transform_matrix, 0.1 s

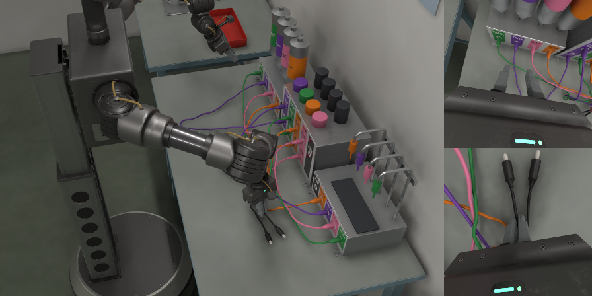R 485 -338 26, 9 -19 -98, -90 -44 0, 5. L 538 299 219, 57 0 -82, 0 -100 0, 34. Base. Camera 110 -1380 1420, 16 69 -70, 97 -23 -1
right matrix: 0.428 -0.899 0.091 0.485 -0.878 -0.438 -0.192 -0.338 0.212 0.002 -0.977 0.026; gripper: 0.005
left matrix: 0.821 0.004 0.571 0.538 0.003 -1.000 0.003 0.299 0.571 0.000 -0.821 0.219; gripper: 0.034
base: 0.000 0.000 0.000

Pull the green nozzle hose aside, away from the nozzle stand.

right matrix: 0.407 -0.909 0.090 0.492 -0.887 -0.416 -0.199 -0.344 0.218 0.001 -0.976 0.019; gripper: 0.000
left matrix: 0.821 0.004 0.571 0.538 0.003 -1.000 0.003 0.299 0.571 -0.001 -0.821 0.220
